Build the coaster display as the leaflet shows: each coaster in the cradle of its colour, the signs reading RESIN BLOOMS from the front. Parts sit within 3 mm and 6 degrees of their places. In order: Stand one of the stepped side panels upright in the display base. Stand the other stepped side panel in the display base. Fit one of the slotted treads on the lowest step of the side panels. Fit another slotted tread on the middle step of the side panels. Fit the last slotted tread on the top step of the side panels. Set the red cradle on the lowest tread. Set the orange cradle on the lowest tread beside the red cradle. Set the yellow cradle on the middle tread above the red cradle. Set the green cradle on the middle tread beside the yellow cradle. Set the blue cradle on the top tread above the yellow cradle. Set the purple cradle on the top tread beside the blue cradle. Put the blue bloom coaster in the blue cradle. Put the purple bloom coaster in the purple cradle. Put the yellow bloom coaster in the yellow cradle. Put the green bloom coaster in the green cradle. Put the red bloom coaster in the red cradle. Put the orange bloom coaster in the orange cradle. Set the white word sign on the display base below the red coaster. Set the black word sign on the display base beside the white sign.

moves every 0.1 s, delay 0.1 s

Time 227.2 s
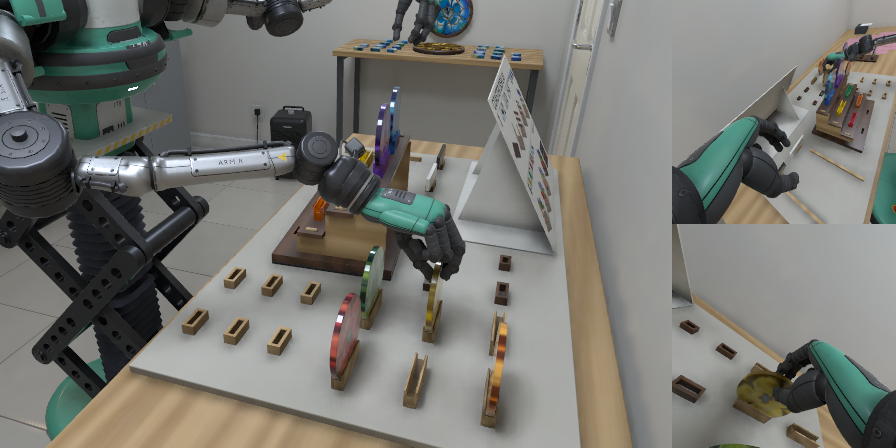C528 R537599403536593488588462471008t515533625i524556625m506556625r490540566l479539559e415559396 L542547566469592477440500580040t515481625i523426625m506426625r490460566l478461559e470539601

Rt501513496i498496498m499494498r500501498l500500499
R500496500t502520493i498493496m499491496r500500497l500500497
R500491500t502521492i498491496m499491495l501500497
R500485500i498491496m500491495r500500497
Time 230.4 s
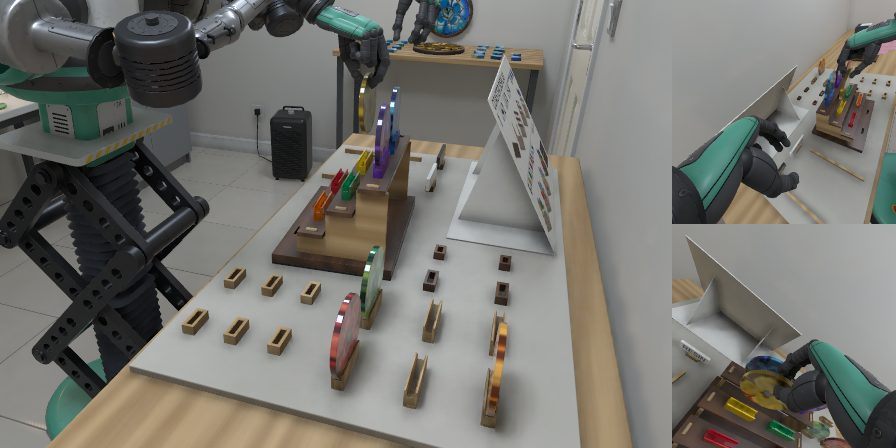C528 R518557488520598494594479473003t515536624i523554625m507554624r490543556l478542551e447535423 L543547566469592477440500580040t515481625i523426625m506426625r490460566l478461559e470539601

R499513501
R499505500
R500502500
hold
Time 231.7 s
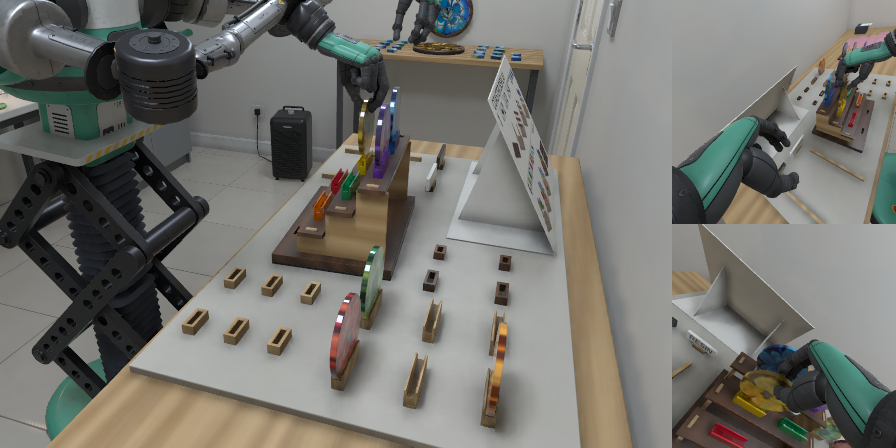C528 R518566489519598494595480477003t515536624i524554625m505554625r490543556l478542551e446540423 L543547566469592477440500580040t515481625i523426625m506426625r490460566l478461559e470539601

R499503500
R500503500
R500504500
R500504500
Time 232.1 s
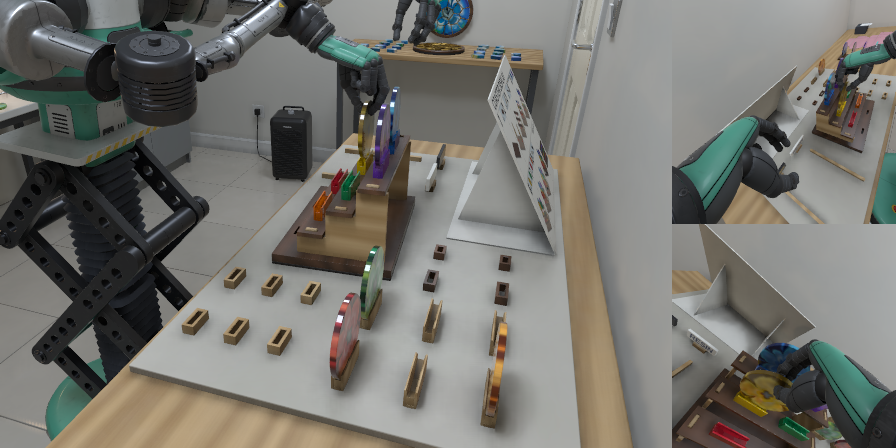C528 R518567489519598494595480476003t515536624i524554625m505554625r490543556l478542551e446540423 L542547566469592477440500580040t515481625i523426625m506426625r490460566l478461559e470539601

R499504500
R499504500
R500504500t500519493i498492496
R500504500
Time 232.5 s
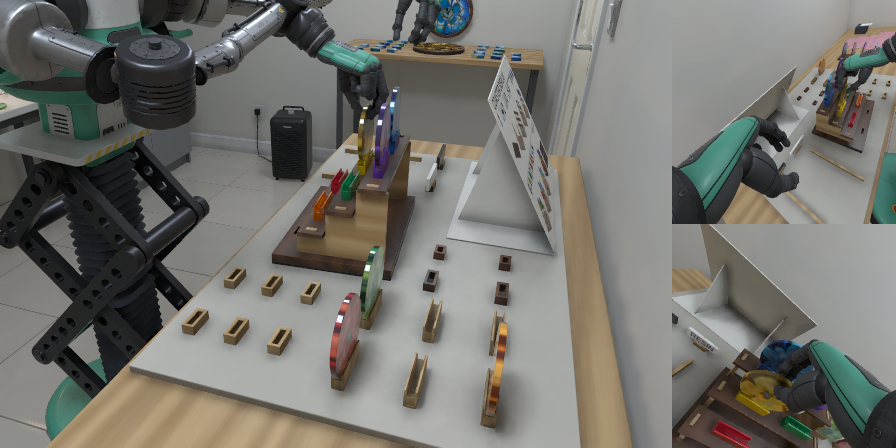C528 R518569489519598494595480476003t515536624i524554625m505554625r490543556l478542551e446541423 L543547566469592477440500580040t515481625i523426625m506426625r490460566l478461559e470539601

R500504500
R499505500
R500505500
R500503500
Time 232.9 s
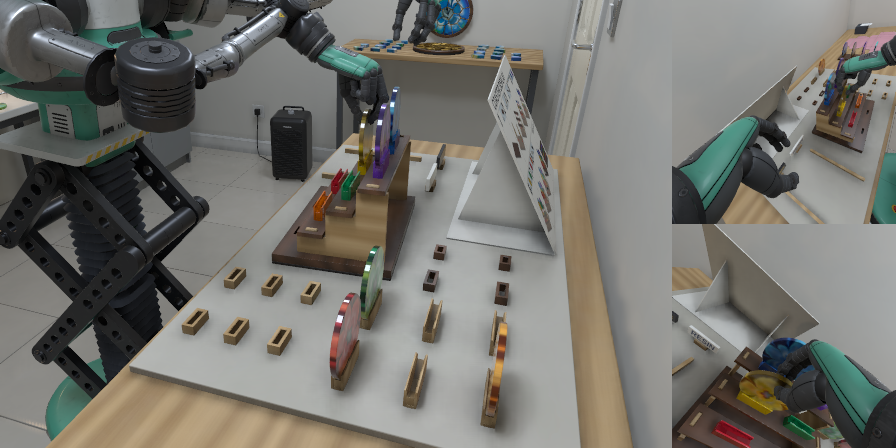C528 R518572489519598494595480476003t514536624i523554624m505554625r490543556l478542551e445542423 L543547566469592477440500580040t515481625i523426625m506426625r490460566l478461559e470539601

hold
R499501500
hold
hold
R500500500499500497500t500510497i499496499m500496498
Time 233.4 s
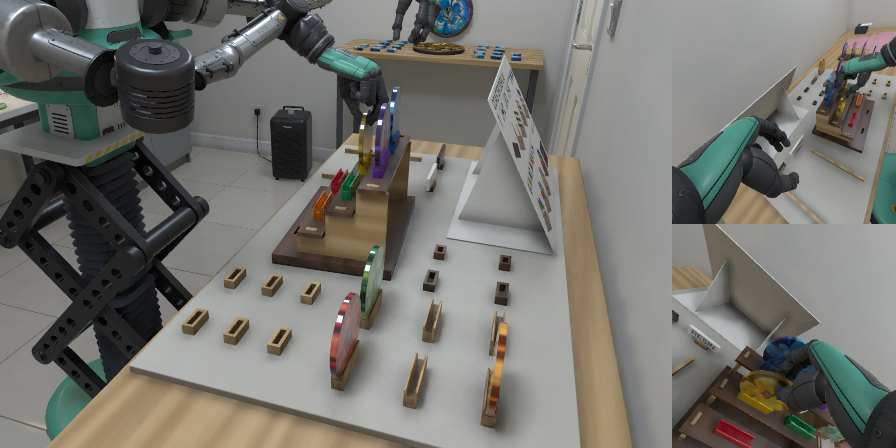C528 R518572489520598494595480476003t514536624i523554624m505554625r490543556l478542551e445543423 L542547566469592477440500580040t515481625i523426625m506426625r490460566l478461559e470539601

R499500500498500493500t500499500i500499500m500499500e499498496
R497500500498500490500i500501500m500501500
R497500500498500489500t500499500i500502500m500502500
R496500501498500491500t500499500i500503500m500502500
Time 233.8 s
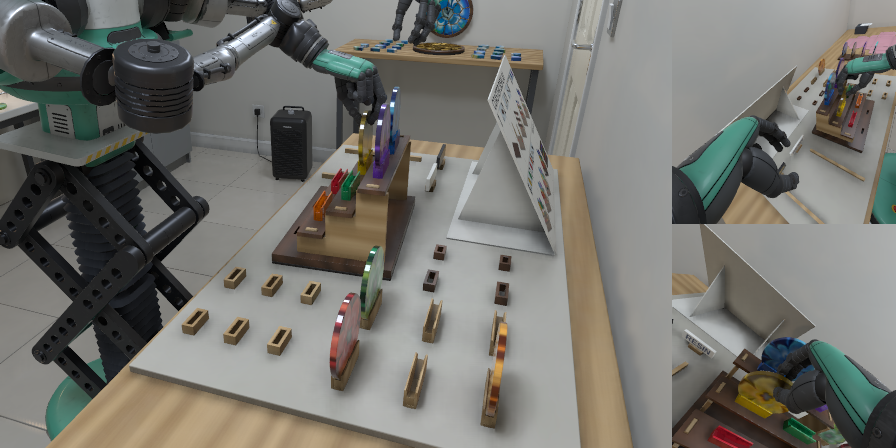C528 R517572489529595492592470477006t514533624i523555625m505555625r490543556l478542551e445542421 L542547566469592477440500580040t515481625i523426625m506426625r490460566l478461559e470539601

R496498501498500493500t500498500i500503500m500503500
R495485499499500496500t500491500i500509500m500510500r500498504l500499501
R493471495499500498500t501490500i500512500m500513500r500499504l501498505
R484465486m501511500r500498507l500499504e496485485
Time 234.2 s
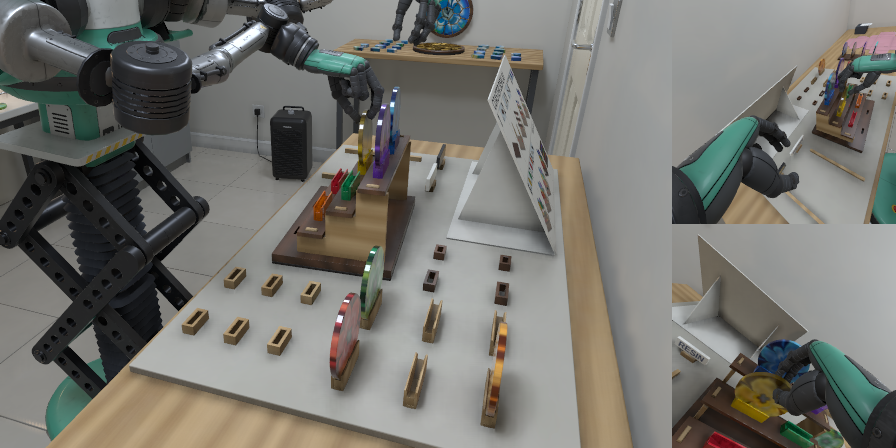C528 R516568489537592489589461478018t514529624i523562625m505562625r490542558l478541552e444543420 L543547566469592477440500580040t515481625i523426625m506426625r490460566l478461559e470539601

R474470475500501500500i500506500l500499503e490487474
R467484465t500499500r500500503l500500502e481495464
R466500459500502501500r500500502e475502461
R475510453r500500502l501500502e468504459
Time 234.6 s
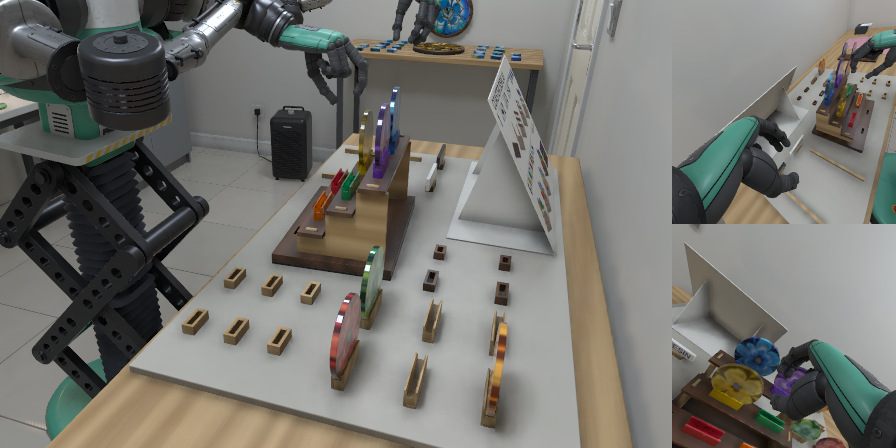C528 R505558479538592489589460477032t515523624i523570625m506570625r490541563l478540556e440538411 L542547566469592477440500580040t515481625i523426625m506426625r490460566l478461559e470539601

R487514448501502501500e462505458
R498515446501502501500r500500502l500500502e459505461
R506514446500502501500e461501467
R512513447500502501500e464498473
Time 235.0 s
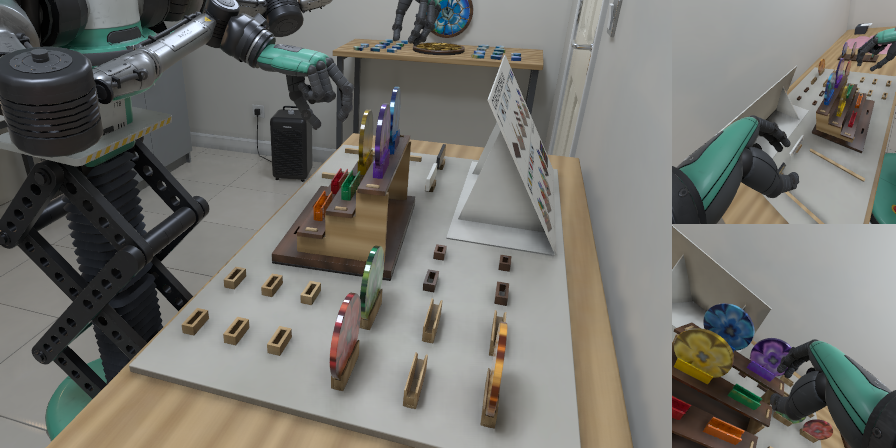C528 R500564458537592489589461475032t515523624i523570625m506570625r490541566l478540558e425540394 L542547566469592477440500580040t515481625i523426625m506426625r490460566l478461559e470539601

R516514447500502501500r500499500l501500501e467498478
R518514448500502501500e471498483
R519515449500502500500e475498487
R520517450501502500500
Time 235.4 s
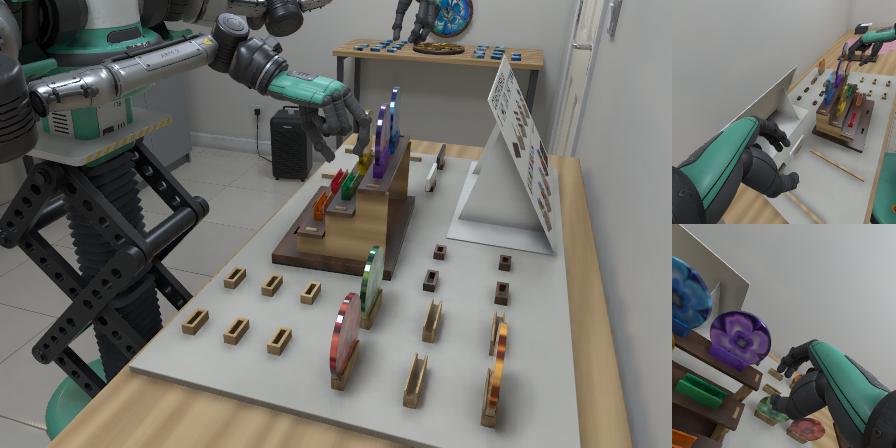C528 R506569439535593488589463472032t515523624i523570625m506570625r490540566l479540559e411539385 L542547566469592477440500580040t515481625i523426625m506426625r490460566l478461559e470539601

R519521452
R517526455500501500500
R515531461500501500500
R511534472
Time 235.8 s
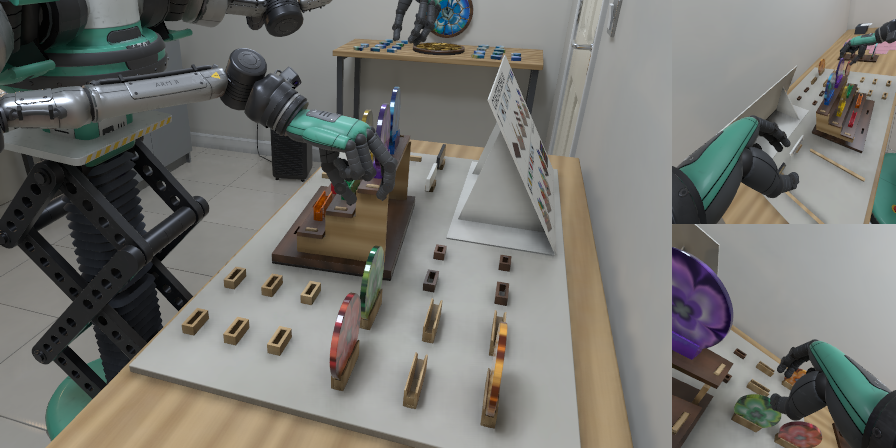C528 R513577418535593488588463470032t515523624i523570625m506570625r490540566l479540559e404540382 L542547566469592477440500580040t515481625i523426625m506426625r490460566l478461559e470539601

R506531485
R502522495
R500512499
R500505500
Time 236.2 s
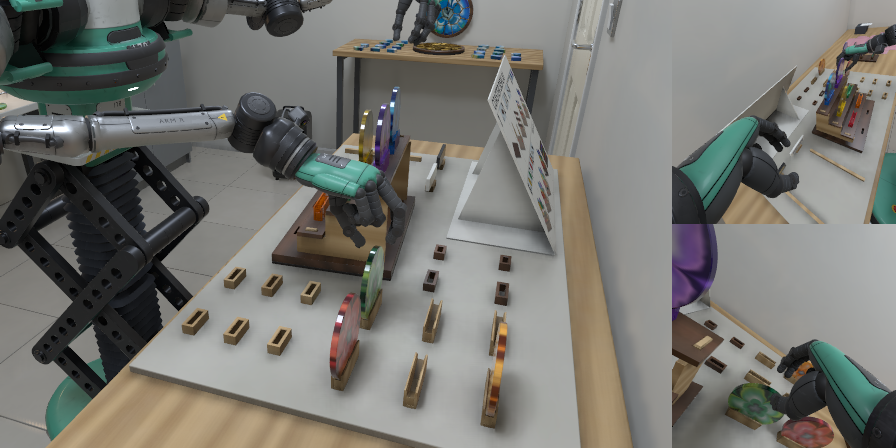C528 R516590410535593488588463470032t515523624i523570625m506570625r490540566l479540559e402544383 L543547566469592477440500580040t515481625i523426625m506426625r490460566l478461559e470539601

R500503500
hold
hold
hold
R499508500500500499500t500505500i500497500m500495500e500500500
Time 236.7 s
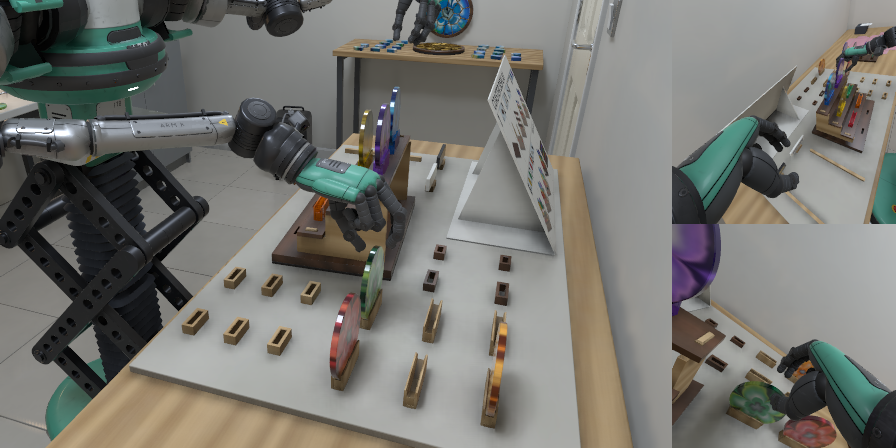C528 R516591410535593488588463470032t515523624i523570625m506570625r490540566l479540559e402545383 L542547566469592477440500580040t515481625i523426625m506426625r490460566l478461559e470539601

R498516500500499499500
R498518499t500505500m500495500
R499514500t500505500i500497501m500495500
R500508500t500504500i500497501m500495500
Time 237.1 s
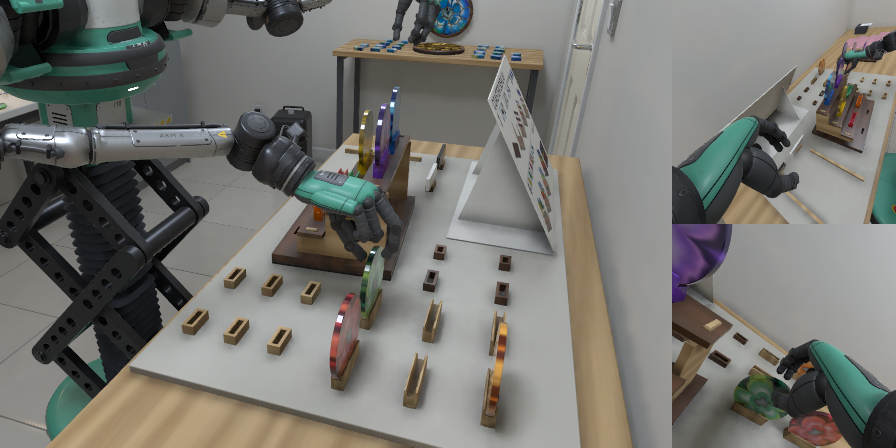C528 R516596410536593488588462471024t515528624i523567625m506565625r490540566l479540559e402546383 L542547566469592477440500580040t515481625i523426625m506426625r490460566l478461559e470539601

Rt500504500i500496500m500495500
Rt500504500i500494500m500495500
Rt500504500i500494500m500495500
Rt500504500i500495500m500495500
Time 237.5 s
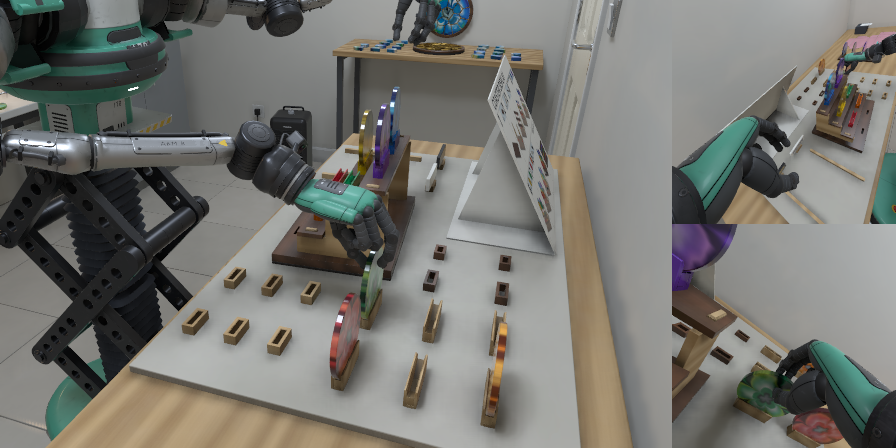C528 R516599410536593488588462471014t515532624i523563625m506560625r490540566l479540559e402547384 L542547566469592477440500580040t515481625i523426625m506426625r490460566l478461559e470539601

Rt500504500i500494500m500495500
Rt500500499i500494500m500499500
Ri500494500
Rt500505499i500497499m500497499
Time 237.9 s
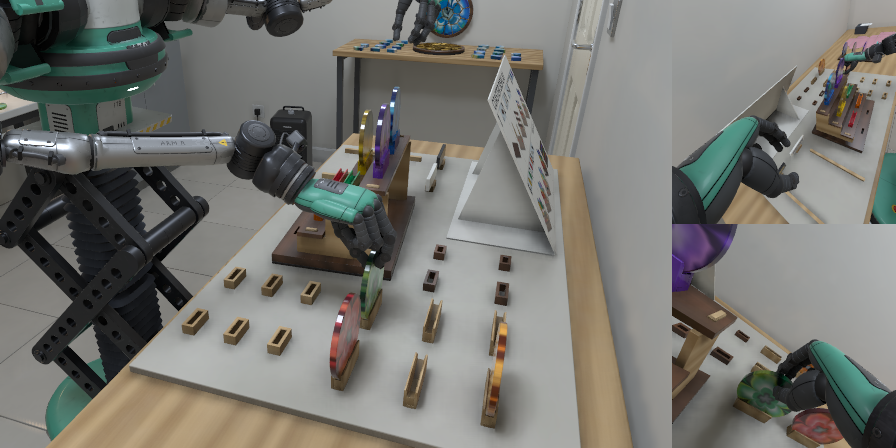C528 R516598410536593488588462471007t515534625i524556626m506556626r490540566l479540559e402547384 L542547566469592477440500580040t515481625i523426625m506426625r490460566l478461559e470539601

Rt501514496i499496497m500493497r500501498l500500499
R500496500t502522493i498493496m499490495r500500497l500500497
R500491500t502522492i498491496m499490495
R500485500r500500497
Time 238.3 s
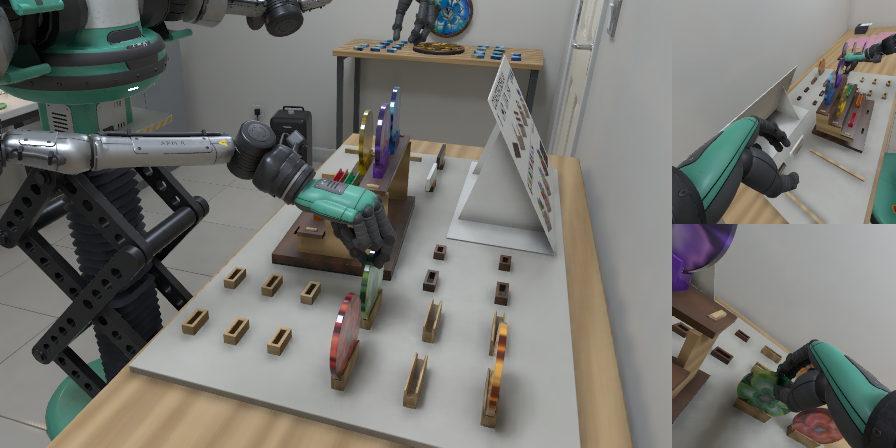C528 R516599410536593488588463471004t515535624i524555625m506555626r490540565l479540559e402547384 L542547566469592477440500580040t515481625i523426625m506426625r490460566l478461559e470539601

R500481500r500500497l501500498
R498472503i498490496l501501498
R495464508r500500497l501501498
R491457516500500501500l500500498e501483496
